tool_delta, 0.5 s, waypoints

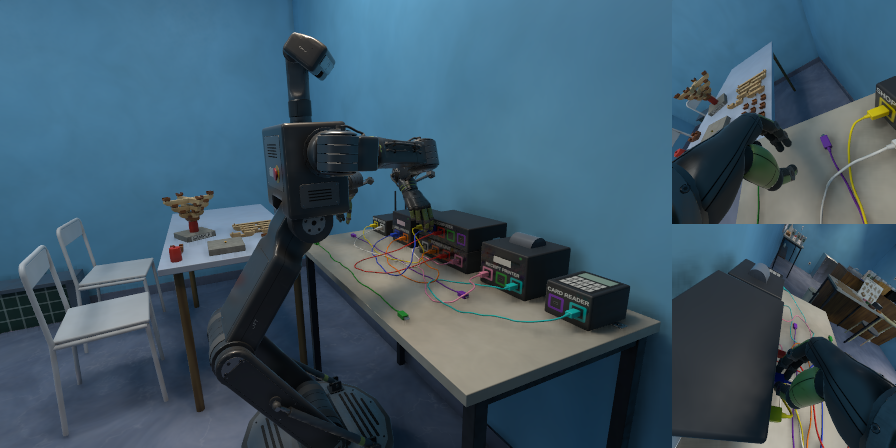R 302 323 1216, 17 99 -4, 15 -7 -99, 9, tips 15 37 123, 25 62 127, 5 60 126, -10 43 56, -22 42 50. L 20 348 1497, 4 99 13, 56 8 -83, 27, tips 15 -26 124, 24 -68 125, 6 -68 125, -10 -40 66, -21 -39 60. Base. Camera 444, -1 24 97, 100 5 0

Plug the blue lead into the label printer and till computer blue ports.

R510499499501503500491t503522490i496482493m500486494r500500500l500500500 L501499501500500500499t500500500i500499500m500500500r500500500l500500500 B500500500
